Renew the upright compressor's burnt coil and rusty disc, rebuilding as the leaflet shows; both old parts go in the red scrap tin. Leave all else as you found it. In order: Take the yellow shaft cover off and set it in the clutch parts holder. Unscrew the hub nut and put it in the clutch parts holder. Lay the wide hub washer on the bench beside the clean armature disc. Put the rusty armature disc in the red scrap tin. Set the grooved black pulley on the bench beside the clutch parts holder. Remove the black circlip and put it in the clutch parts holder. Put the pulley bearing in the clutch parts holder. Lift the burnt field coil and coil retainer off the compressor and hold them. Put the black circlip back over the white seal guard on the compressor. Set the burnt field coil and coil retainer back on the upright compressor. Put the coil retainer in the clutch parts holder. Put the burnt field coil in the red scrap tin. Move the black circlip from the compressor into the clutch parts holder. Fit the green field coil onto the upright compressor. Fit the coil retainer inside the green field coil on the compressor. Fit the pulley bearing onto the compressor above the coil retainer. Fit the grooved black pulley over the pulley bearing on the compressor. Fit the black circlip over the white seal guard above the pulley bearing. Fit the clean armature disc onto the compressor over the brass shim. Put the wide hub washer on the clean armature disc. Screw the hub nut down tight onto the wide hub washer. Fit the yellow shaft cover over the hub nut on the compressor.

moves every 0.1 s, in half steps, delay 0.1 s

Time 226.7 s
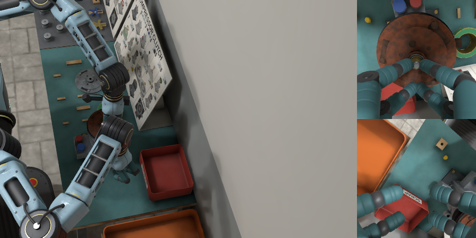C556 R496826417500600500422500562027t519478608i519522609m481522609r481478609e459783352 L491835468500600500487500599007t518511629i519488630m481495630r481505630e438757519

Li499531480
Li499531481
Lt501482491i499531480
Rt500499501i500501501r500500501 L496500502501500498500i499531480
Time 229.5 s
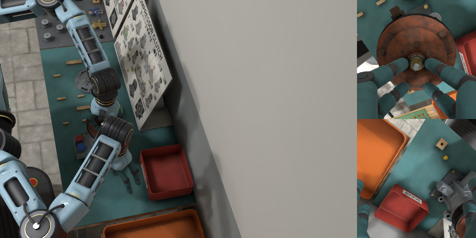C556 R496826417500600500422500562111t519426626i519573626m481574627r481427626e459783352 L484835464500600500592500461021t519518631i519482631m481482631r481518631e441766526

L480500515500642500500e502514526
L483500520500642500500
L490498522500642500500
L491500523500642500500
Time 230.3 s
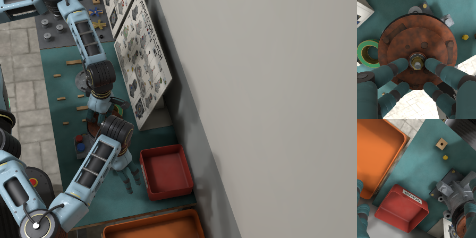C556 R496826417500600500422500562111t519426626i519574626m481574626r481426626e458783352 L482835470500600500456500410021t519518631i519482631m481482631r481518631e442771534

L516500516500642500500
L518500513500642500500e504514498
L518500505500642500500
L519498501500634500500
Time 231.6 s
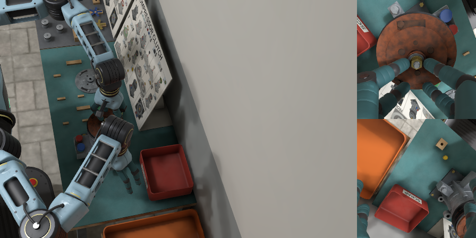C556 R496826417500600500422500562111t519426626i519574626m481574626r481426626e458783352 L487835472499600500405499531015t518516631i519484631m481484631r481515631e443777535

Lt500499500i500500499m500506500r500495500
Lr500495500
L497500500m500505500r500495500
L497500500498498499500m500506500r500495500
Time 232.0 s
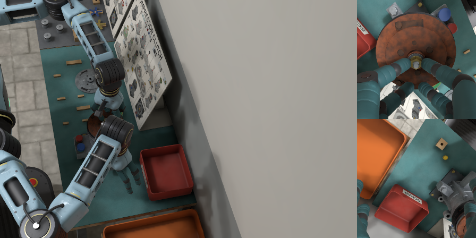C556 R496826417500600500422500562111t519426626i519574626m481574626r481426626e458783352 L487835472499600500406499533013t518514632i519485631m481490631r481510631e443777535

Lt500495498i500505499m500505498r500495498
L497500500500496500500t500493497i500508497m500507496r500493496
L496500502500494500500t500493498i500509498m500507496r500493496
L496500502500488500500t500493498i500509497m500508496r500493496
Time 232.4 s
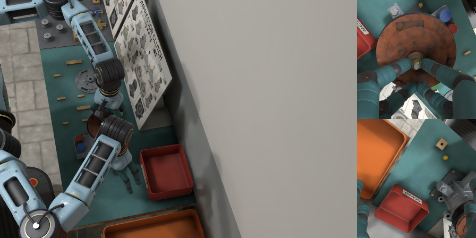C556 R496826417500600500422500562111t519426626i519574626m481574626r481426626e458783352 L487835472500600500405500532010t518512631i519486630m481493631r481506631e443777535

L493498503501470498500t500493498i500510497m500509496r500492496
L489500502501450498500t500492497i500511496m500510495r500490495
L484500501500416500500t500491496i500512495m500511494r500489495
L480500501500388500500t500490496i500513495m500512494r500488494
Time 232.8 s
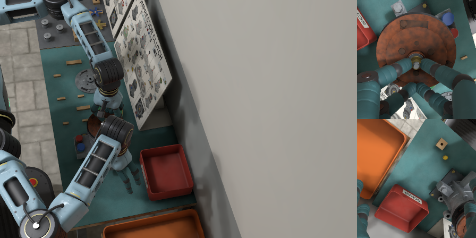C556 R496826417500600500422500562111t519426626i519574626m481574626r481426626e458783352 L486835472500600500401500511008t518512631i519487630m481494630r481506630e442776535

L478500497500370500500i500514494m500513493r500487493
L479500492500364500500t500489495i500516493m500514492r500486492e496478495
L481500489500362500500t501488495i500517492m500515492r500485492
L483500486500362500500i500518491m500517491r500484491
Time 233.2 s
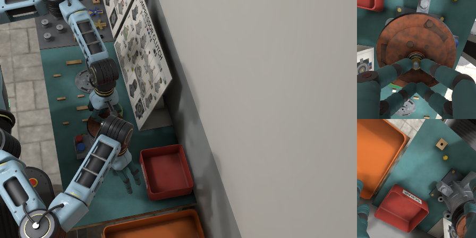C556 R496826417500600500422500562111t519426626i519574626m481574626r481426626e458783352 L483835471500600500415500447008t518511631i519487630m481494630r481505630e442774536

L488498482500362500500t501487495i500519491r500483491
L491500482500362500500t500486494i500520490m500519490r500481490
L497500481500362500500i500521490m500520489r500480489
L499498480500362500500t500485493i500522489m500521488r500479488
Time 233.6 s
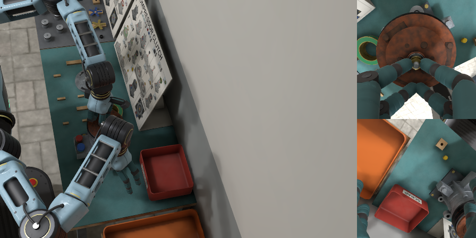C556 R496826417500600500422500562111t519426626i519574626m481574626r481426626e459783352 L481835468500600500483500401008t519511631i519488630m481495630r481505630e442770533

L505498482500362500500t500484492i500523488m500522487r500478487
L509500484500362500500
L512500486500362500500e498482467
L514498490500362500500e497478466
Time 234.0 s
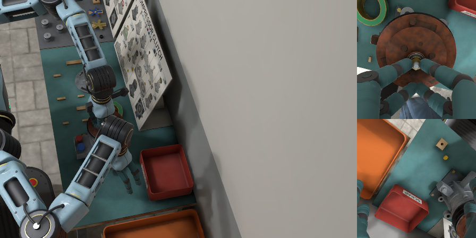C556 R496826417500600500422500562111t519426626i519574626m481574626r481426626e459783352 L482835464500600500562500422007t518511630i519488630m481495630r481505630e442768529

L516498494501362498500e497482469
L518500498501362498500e497486473
L518498503501362498500e497488476
L517498507500362500500e495486479
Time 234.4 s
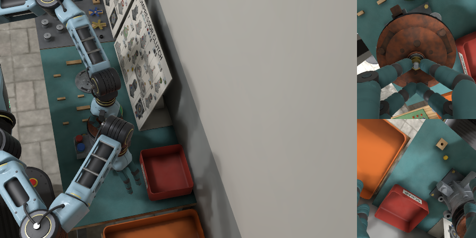C556 R497826417500600500422500562111t519426626i519574626m481574626r481426626e459783352 L486835463500600500600500494007t518511630i519488630m481495630r481505630e441764524

L516498511500362500500
L514498515500362500500
L510498517501362498500
L506498519501362498500
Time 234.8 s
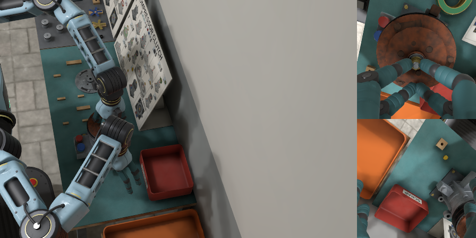C556 R497826417500600500422500562111t519426626i519574626m481574626r481426626e459783352 L489835464499600500571500571007t518511630i519488630m481495630r481505630e440762521

L502498521501362498500
L500498522498370499500
L497498515498410499500
L496498509500454500500
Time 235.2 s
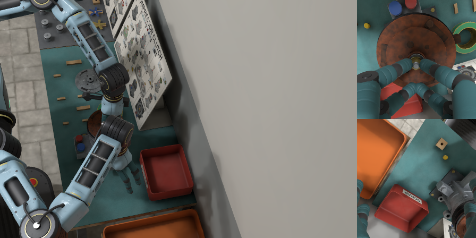C556 R496826417500600500421500562111t519426626i519574626m481574626r481426626e459783352 L491835468500600500496500600007t518511630i519488630m481495630r481505630e438757520

hold
hold
hold
L497498500500502500500t500488495i500518491m500517491r500483491
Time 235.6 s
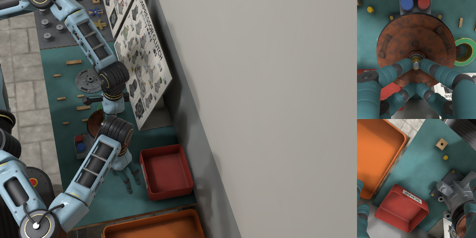C556 R496826417500600500422500562111t519426626i519574626m481574626r481426626e458783352 L490835469500600500475500597007t518511630i519488630m481495630r481505630e438756520

L498498499500512500500t500496498i500506497m500506497r500494497
L499500492500554500500t500501500i500499500m500499500r500501500
L498500486498598499500t500503500i500497500m500497500r500503500
L494500481498628499500t500505500i500495500m500495500r500505500
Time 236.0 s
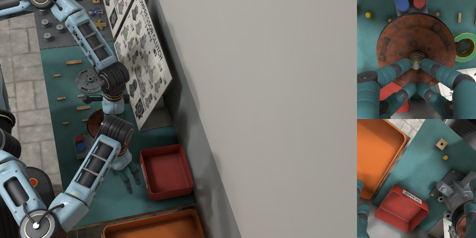C556 R496826417500600500422500562111t519426626i519574626m481574626r481426626e459783352 L490835468500600500493500600010t518513631i519486630m481493630r481507630e438757520

L489498480500638500500t500506500i500493500m500491500r500510500
L485498482500642500500t500506500i500493500m500491500
L481498485500642500500t500502501i500499501m500493501r500507501
L478500490500642500500r500504501
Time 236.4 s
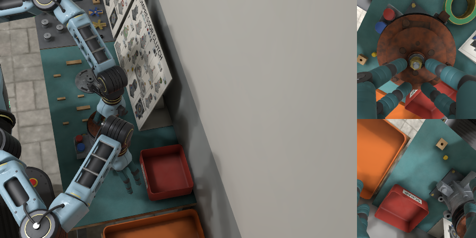C556 R496826417500600500422500562111t519426626i519574626m481574626r481426626e459783352 L489835464500600500577500564024t518519631i519479631m481484631r481516630e441762521

L476500493498642499500t500499500
L474500499498642499500i500502500m500499500
L476498503500642500500m500499500e502512518
L477498508500642500500e502510518
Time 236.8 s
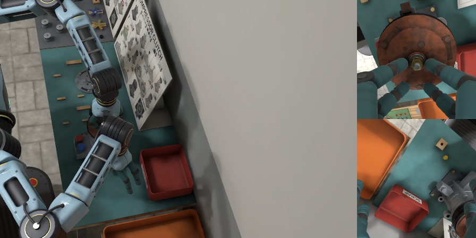C556 R496826417500600500422500562111t519426626i519574626m481574626r481426626e459783352 L485835463500600500600500493021t518518631i519481631m481482631r481518631e441765524

L478498511500642500500
L480500515500642500500
L483500520500642500500
L490500522500642500500
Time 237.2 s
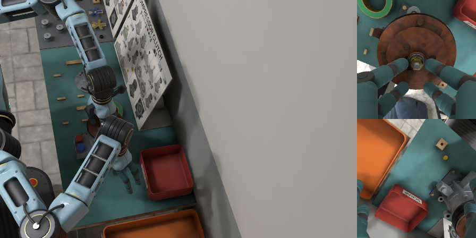C556 R496826417500600500422500562111t519426626i519574626m481574626r481426626e459783352 L482835465500600500550500413021t518518631i519482631m481482631r481518631e441768530

L493500524500642500500
L498498523500642500500
L501498523500642500500
L507498522500642500500
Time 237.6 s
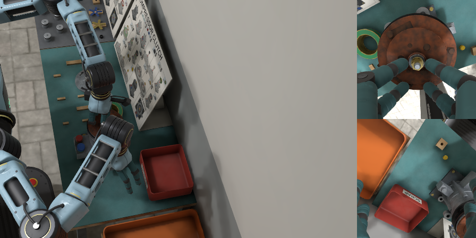C556 R496826417500600500422500562111t519426626i519574626m481574626r481426626e459783352 L481835469500600500477500403021t518518631i519482631m481482631r481518631e442770533

L511500520500642500500
L516500516500642500500
L518500513500642500500e504514498
L518500505500642500500
